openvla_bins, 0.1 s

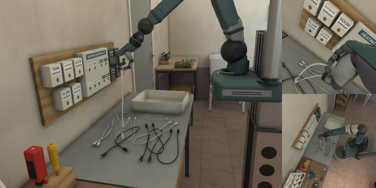R -87 -110 1092, 2 99 15, -96 -2 27, 0, tips 18 36 106, 20 48 107, 6 45 63. Base. Camera 566, -5 -96 -28

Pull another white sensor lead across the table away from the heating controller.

129 113 123 128 129 129 1 128 128 128 128 128 128 128 128 128 128 128 128
